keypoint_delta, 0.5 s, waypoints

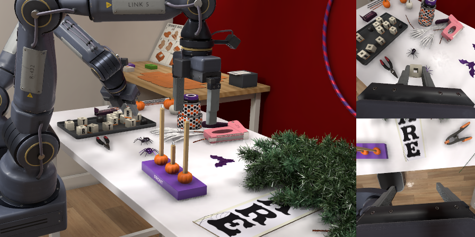R 41 268 997, 0 100 0, 54 0 -84, 110. L -146 422 1557, 27 77 59, 91 0 -41, 29. Base. Camera 571, 1 27 96, 100 -3 0

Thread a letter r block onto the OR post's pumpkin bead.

R500500500500501500500500500 L505488382528499465553499483
